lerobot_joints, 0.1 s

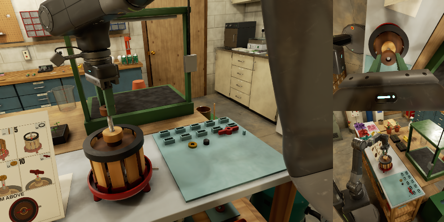R joints -40 33 67 0 80 -71, 513 297 270, 0 0 -100, 93 36 0, 41. Torso joints 514. Base. Camera -14 273 471, 88 -24 -41, -29 -96 -7
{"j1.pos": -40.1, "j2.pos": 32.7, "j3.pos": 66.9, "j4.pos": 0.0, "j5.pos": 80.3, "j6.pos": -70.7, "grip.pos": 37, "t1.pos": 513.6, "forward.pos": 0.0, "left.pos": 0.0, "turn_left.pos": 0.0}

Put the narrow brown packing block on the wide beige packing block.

{"j1.pos": -40.0, "j2.pos": 34.0, "j3.pos": 69.7, "j4.pos": 0.0, "j5.pos": 76.3, "j6.pos": -70.8, "grip.pos": 28, "t1.pos": 513.5, "forward.pos": 0.0, "left.pos": 0.0, "turn_left.pos": 0.0}
